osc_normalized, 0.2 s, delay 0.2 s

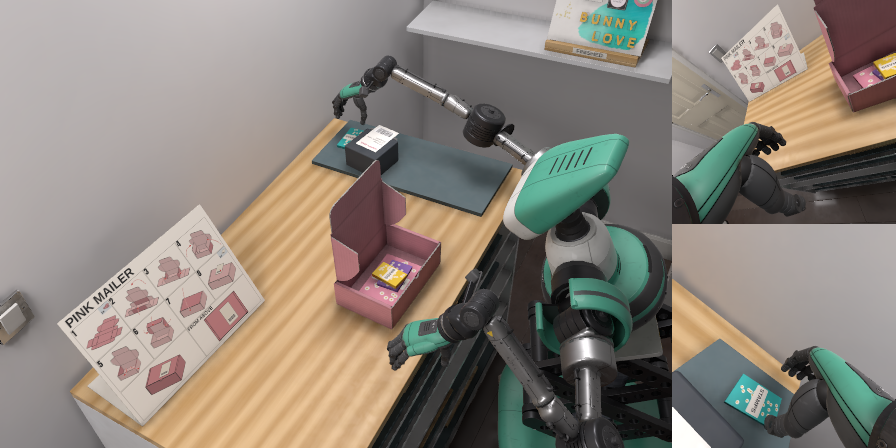R 738 -545 957, 6 -1 -100, 95 -30 6, 68, tips 15 6 124, 21 89 125, 4 89 125, -13 91 122, -28 93 108. L 443 367 1017, 0 0 -100, -100 8 0, 77, tips 15 -1 125, 21 -93 126, 4 -93 125, -12 -93 121, -28 -95 107. Base. Camera 378 1180 2173, 18 -70 -69, -98 -17 -8

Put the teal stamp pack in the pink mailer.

[-0.005, 0.005, -0.100, 0.005, 0.030, 0.002, -0.50, 0.000, 0.000, 0.000, 0.000, 0.000, 0.000, 0.000, 0.000, 0.000, 0.000, 0.000, 0.000, 0.000, 0.000, 0.000, 0.000, 0.000, 0.000, 0.000, 0.000, 0.000, -0.61, 0.000, 0.000, 0.000, 0.000, 0.000, 0.000, 0.000, 0.000, 0.000, 0.000, 0.000, 0.000, 0.000, 0.000, 0.000, 0.000, 0.000, 0.000]
